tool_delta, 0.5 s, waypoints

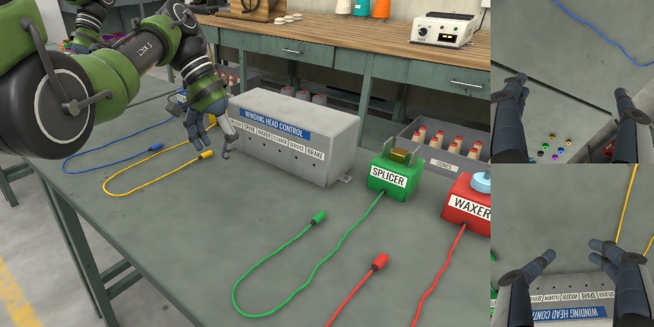R -74 343 607, 3 100 6, -75 -2 66, 49, tips 0 -34 145, 12 32 146, -12 32 146. L -419 315 927, 0 100 0, -35 0 -94, 126, tips 0 75 145, 12 -74 147, -12 -74 147. Base. Camera 1304, -1 54 84, 100 3 0

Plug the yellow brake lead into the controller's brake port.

R449602546500500500501t500500500i500500500m500500500 L500499500500500500500 B500500500
